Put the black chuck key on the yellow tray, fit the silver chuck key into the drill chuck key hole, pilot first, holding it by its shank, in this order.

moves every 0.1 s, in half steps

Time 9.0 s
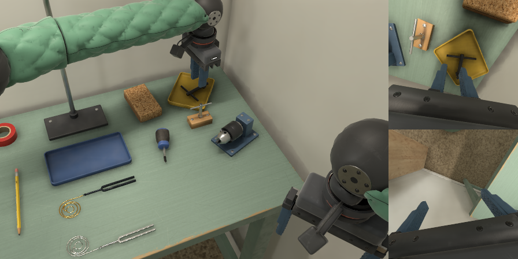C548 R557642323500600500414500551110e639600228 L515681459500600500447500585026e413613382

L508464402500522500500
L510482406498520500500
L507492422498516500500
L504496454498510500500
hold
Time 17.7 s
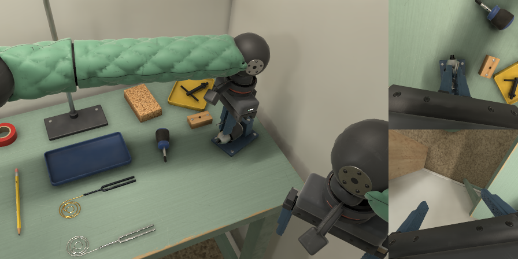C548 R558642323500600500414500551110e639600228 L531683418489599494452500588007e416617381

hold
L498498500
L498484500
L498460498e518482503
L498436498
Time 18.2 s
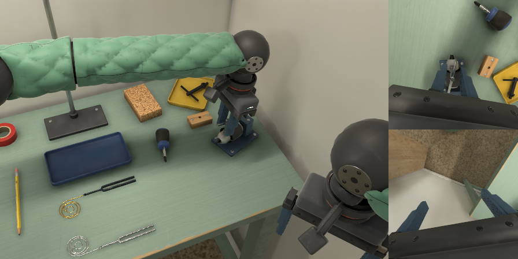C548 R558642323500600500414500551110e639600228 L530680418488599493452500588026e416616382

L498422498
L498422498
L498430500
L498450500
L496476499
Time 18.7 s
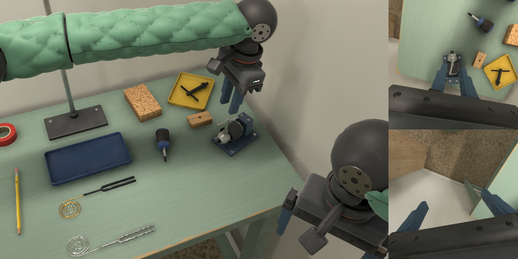C548 R558642323500600500414500551110e639600228 L531662417489599493452500588026e415608383

hold
hold
hold
hold
hold
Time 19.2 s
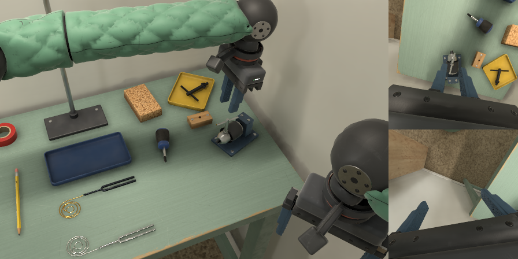C548 R558642323500600500414500551110e639600228 L530662417488599493452500588026e415608383

hold
hold
hold
hold
hold
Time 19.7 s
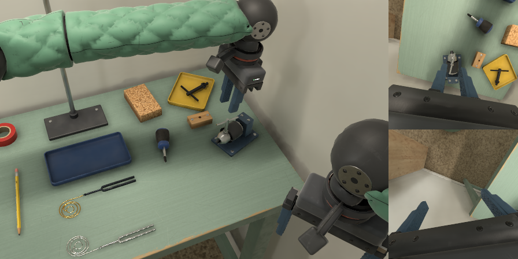C548 R558642323500600500414500551110e639600228 L530662417488599493452500588026e415608383

done
